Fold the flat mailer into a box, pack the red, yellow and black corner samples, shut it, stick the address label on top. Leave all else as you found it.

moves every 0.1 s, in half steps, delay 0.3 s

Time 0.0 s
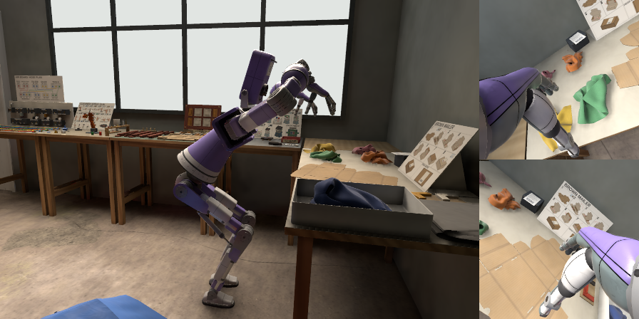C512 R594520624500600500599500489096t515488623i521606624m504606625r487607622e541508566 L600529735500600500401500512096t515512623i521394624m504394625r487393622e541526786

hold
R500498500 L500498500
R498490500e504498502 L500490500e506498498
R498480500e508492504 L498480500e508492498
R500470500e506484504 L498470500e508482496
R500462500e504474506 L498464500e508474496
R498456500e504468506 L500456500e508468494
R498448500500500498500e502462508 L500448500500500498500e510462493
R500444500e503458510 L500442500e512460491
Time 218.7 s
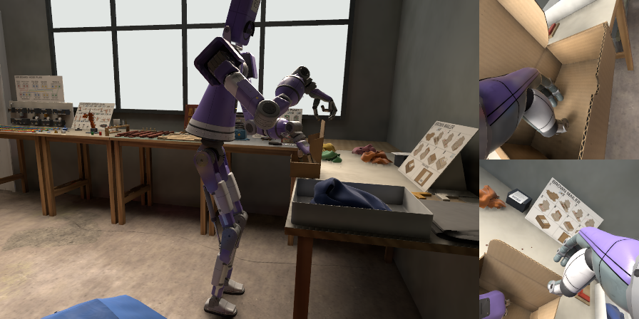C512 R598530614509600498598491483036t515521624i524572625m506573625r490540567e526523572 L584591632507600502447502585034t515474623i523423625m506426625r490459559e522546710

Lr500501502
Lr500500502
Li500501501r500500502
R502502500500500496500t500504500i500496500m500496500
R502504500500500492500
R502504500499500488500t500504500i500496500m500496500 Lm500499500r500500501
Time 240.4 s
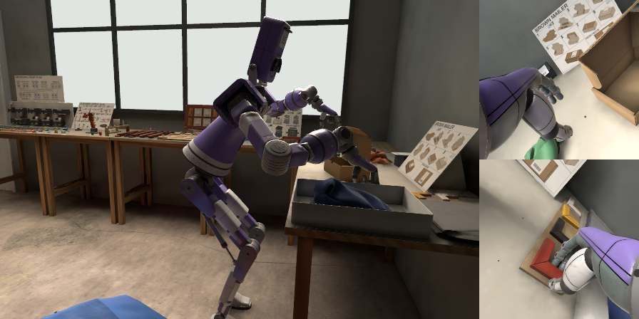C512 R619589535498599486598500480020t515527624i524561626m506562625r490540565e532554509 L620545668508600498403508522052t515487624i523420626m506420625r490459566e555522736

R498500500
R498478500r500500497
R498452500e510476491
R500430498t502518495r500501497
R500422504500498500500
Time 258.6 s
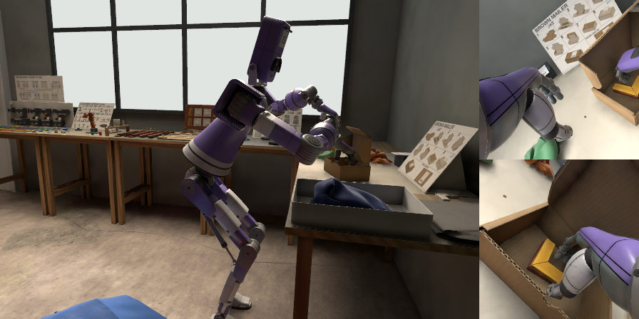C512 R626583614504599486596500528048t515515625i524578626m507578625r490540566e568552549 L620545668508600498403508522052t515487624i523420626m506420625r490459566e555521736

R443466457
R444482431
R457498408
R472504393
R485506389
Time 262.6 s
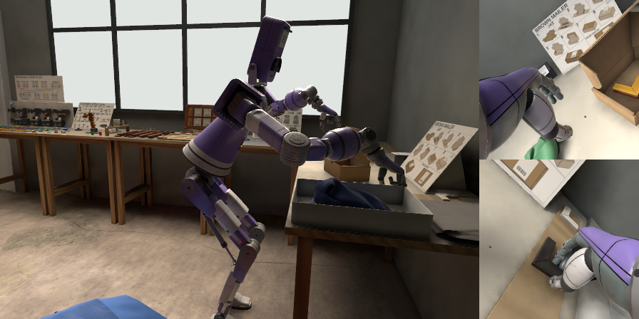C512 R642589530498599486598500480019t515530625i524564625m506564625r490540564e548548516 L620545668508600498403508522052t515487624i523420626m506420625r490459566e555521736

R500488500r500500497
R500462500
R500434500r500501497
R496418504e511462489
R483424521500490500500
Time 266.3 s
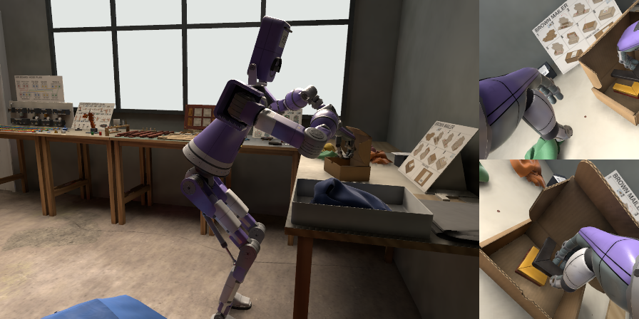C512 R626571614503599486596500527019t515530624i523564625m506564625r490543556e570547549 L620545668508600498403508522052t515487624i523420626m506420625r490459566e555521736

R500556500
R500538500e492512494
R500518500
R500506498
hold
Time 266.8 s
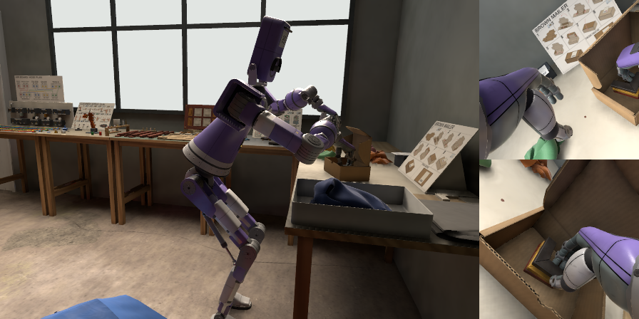C512 R626584615504599487596500527019t515530624i523564625m506564625r490543556e567553549 L620545668508600498403508522052t515487624i523420626m506420625r490459566e555521736

hold
Rt500509498i500496499m500495498
Rt501500500i500499500m500499500
Rt500499500i500501500m500501500
Rt500499500i500502500m500502500
Rt500499500i500502500m500502500
Rt500498500i500503500m500503500
Rt500492500i500508500m500508500r500499504
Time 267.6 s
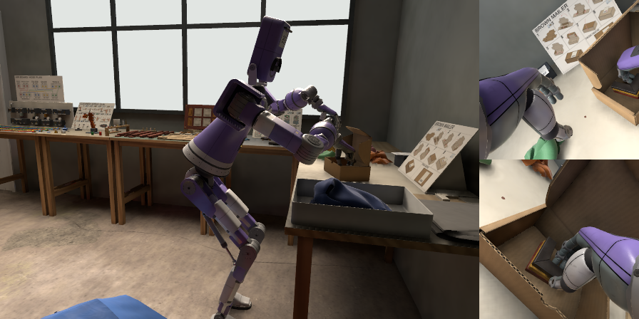C512 R626585614504599487596500527023t515528625i524566626m506566626r490543556e567553548 L620545668508600498403508522052t515487624i523420626m506420625r490459566e555521736

Rt500488500i500512500m500512500r500497506
Ri500509500m500509500r500497507
Rr500499506
hold
hold
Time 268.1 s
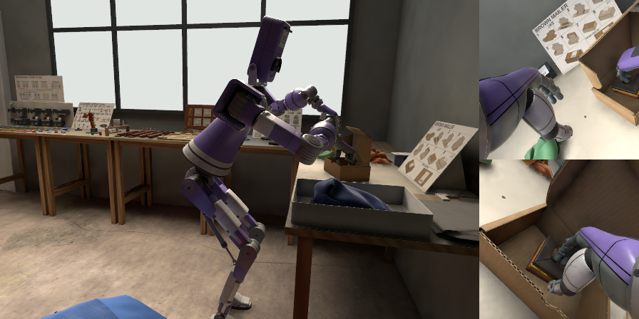C512 R626585614504599487596500527045t515517625i524577626m506578626r490540562e567553548 L620545668508600498403508522052t515487624i523420626m506420625r490459566e555521736

Rr500500501
hold
R500486500
R500462500
R500436500
R500418500
R479428489
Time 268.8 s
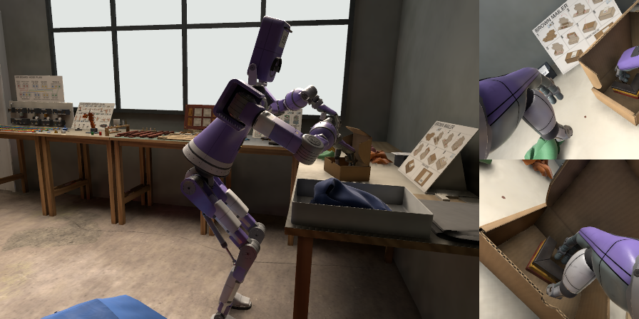C512 R626583614504599487596500527048t515515625i524578626m506578626r490540566e568552548 L620545668508600498403508522052t515487624i523420626m506420625r490459566e555521736

R442456467
R428484438e470504432
R447498409
R472504393
R483506387
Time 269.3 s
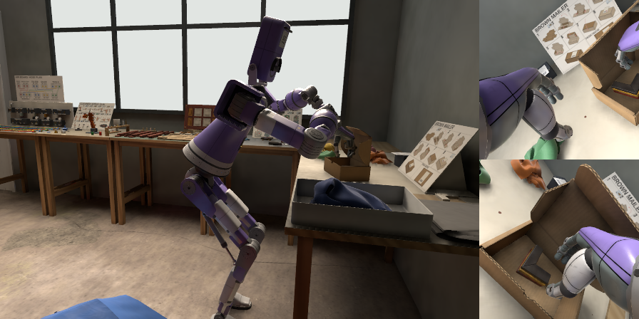C512 R619568610505599487596499527048t515515625i524578626m506579626r490540566e567548542 L620545668508600498403508522052t515487624i523420626m506420625r490459566e555521736

R491502386500500502500
R499490384502500502500
R512474391506500504500e444470429
R524458394510500503500e454460439
R526460422510500503500
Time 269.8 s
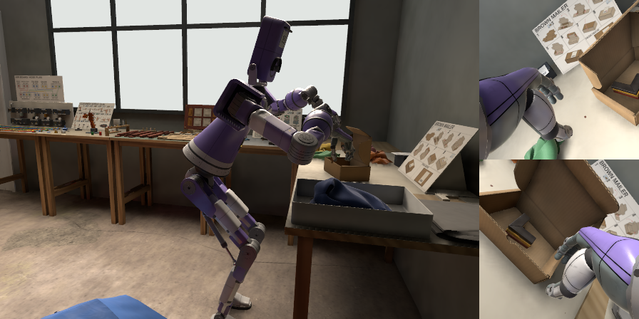C512 R613568583504599487596499527048t515515625i524578626m506579626r490540566e552547519 L620545668508600498403508522052t515487624i523420626m506420625r490459566e555521736

R514478459
hold
R500500502
hold
hold
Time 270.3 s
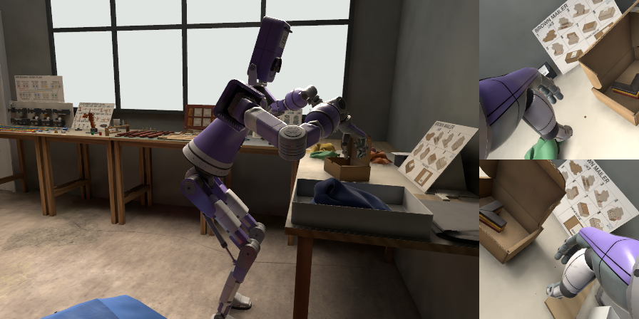C512 R617561564502600494596500528048t515515625i524578626m506579626r490540566e545541510 L620545667508600498403508522052t515487624i523420626m506420625r490459566e555521736

hold
Rt500497500i500504501m500501500r500500501
Rt500489501i499513501m500508501r500498513
Rt500480500i498518500m499518501r498510539
Rt500477498i498521498m498523500r497547553
Ri498514497m498519498r496564538
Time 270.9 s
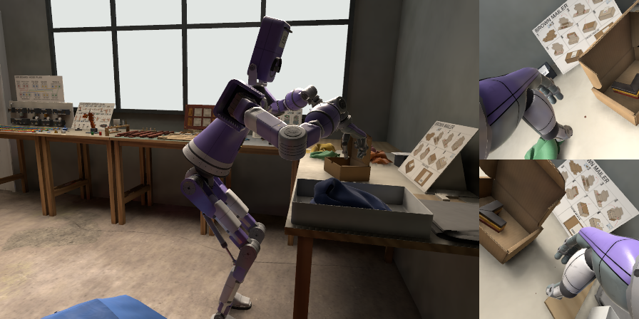C512 R617561564502600493596500527057t515511625i524584627m506581626r490539570e545541510 L620545668508600498403508522052t515487624i523420626m506420625r490459566e555521736

Ri499507498r500547514
Rr501525499
Rm500501500r501510498
R500494502t500506501i500498500m500496500r500500499 L500502498498498500500t500499500
R493464520506504496500t500512501i500492500m500490500r500490500 L505514490486492503500i500501500m500501500
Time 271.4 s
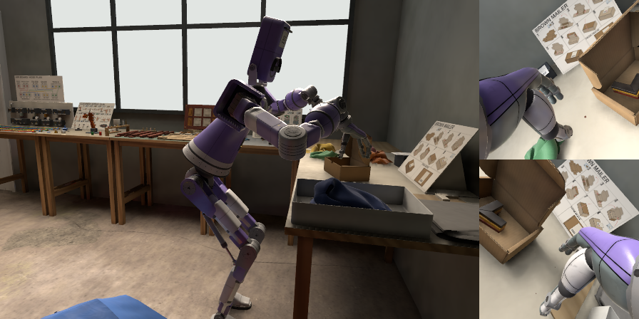C512 R617561565502600493596500527096t515489623i521603625m504606625r488601623e545541510 L620545668508600498403508522052t515487624i523420626m506420625r490459566e555521736

R488432541510510491500t500514501i500490500m500487500r500488500 L509528479474484508500
R491416559511512489500t500512500i500492499m500487500r500488500 L513536475469480510500
R500414566510514491500t500511500i500491500m500487501r500488500 L512538473467480510500
R512424571508512498500t500505500i500489500m500488500r500489500 L512538471466480508500
R523432577504512502500t500505500i500491500m500495500r500495500 L512540469466480508500
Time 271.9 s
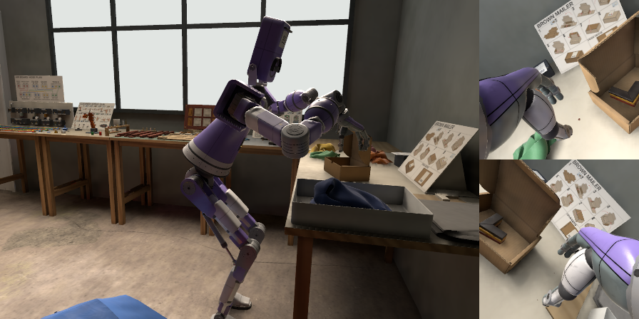C512 R615550572507600498597494522074t515503625i521592626m504593625r488592622e550539513 L621549664505599484401506512050t515486624i523421626m506420625r490459566e555523736

R541442578500512506500t500504500i500497500m500496500r500497500 L512540471466480508500
R556448575498510508500i500498500 L512538473467480510500
R566458572498508508500t500501500i500498500m500499500 L510540469467480510500
R570466572498508508500t501507499i500494499m500497499e549440585 L510546465468482508500
R571476578t500502500i500499500m500499500e539430580 L508550459478488505500
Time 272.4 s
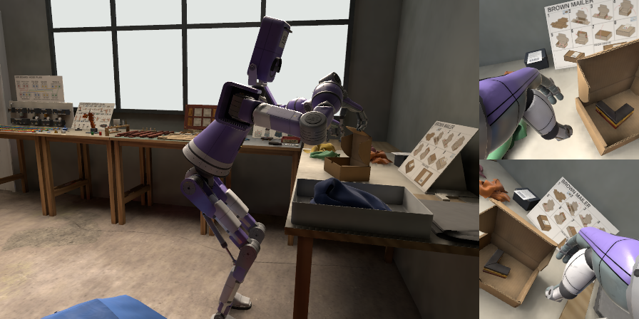C512 R623533591504600501599495511054t515512625i521582626m504581625r488581622e569528531 L625559655502590457400499493050t515486624i523421626m506420625r490459566e555528735

R567488582500504502500t500499500i500502500e526424569 L506546460
R559512585t500497500m500501500e520456571 L502530470
R547532577e516486567
R527530553e511506547
R511514519
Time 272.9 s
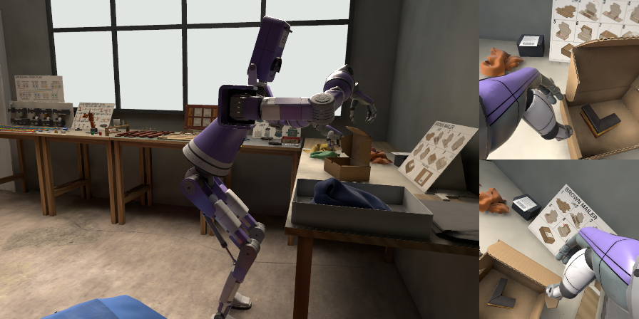C512 R640528611499600500600501506051t515514624i521580625m504580625r488581622e578512552 L626570645502583444401493485050t515486624i523421626m506420625r490459566e557539731

hold
hold
hold
hold
hold
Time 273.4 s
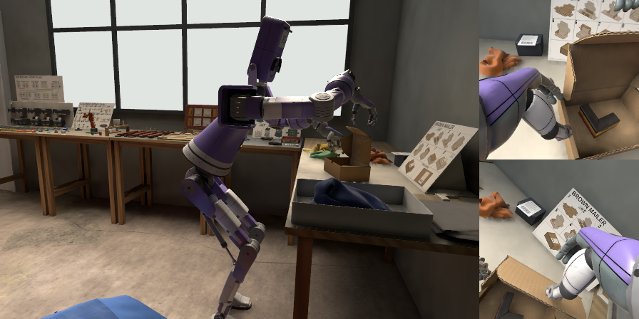C512 R643532617500600500600500507052t515513624i521581625m504580625r488581622e580513558 L626570645503583444401493485050t515486624i523421626m506420625r490459566e557540730

L502500502
hold
hold
hold
L498514492500498500500
R500502500 L495526486
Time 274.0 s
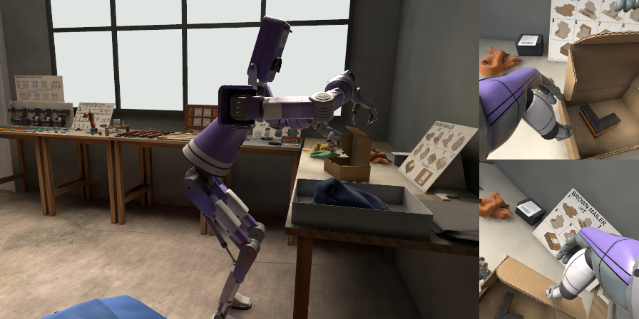C512 R643532617500600500600500507052t515513624i521581625m504580625r488581622e580513557 L627570646503583444401493485050t515486624i523421626m506420625r490459566e557540731

R498514500 L495530488
R494528500 L500524494
R482538501500498500500 L500524500
R468538498 L500522500
R454534497 L498522500i500499500
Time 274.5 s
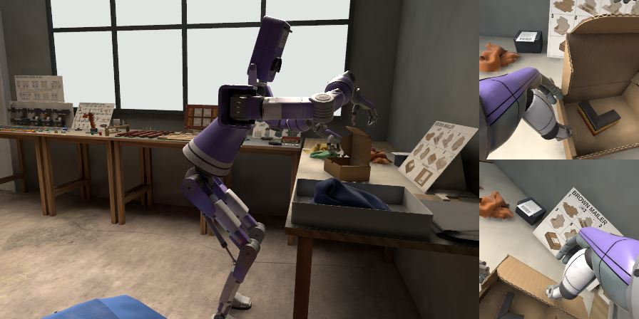C512 R643535617500600500600500507052t515513624i521581625m504580625r488581622e580514557 L626575644503583444401493484050t515486624i523421626m506420625r490459566e557543729

R446530495 Lt498500500i499499500
R446530495
R450534495 Lt497500501i498499500
R456542497t499499501e491524477 Lt496499501
R462550496498500500500i500499500
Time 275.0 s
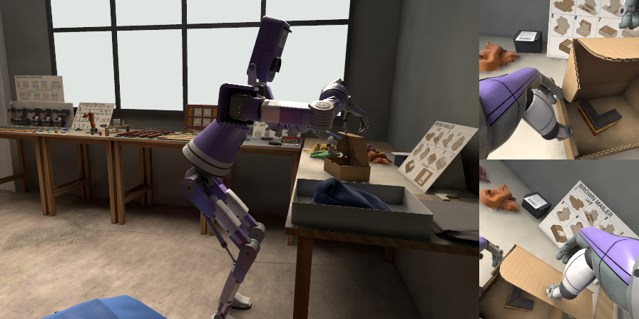C512 R631543617501600500600499507051t515514624i521581625m504580625r488581622e578522550 L626575644504582443401494485050t517486624i525421625m506420625r490459566e557543730

R470554496500500494500 Li498499500
R476552495501500488500t500502500m500500501r500498500 Lt495500500
R484546497503500476500t501509499i500496500m500499500r500495500
R488538499502500470500m500498500 Lt494500500
R494522498501500478500
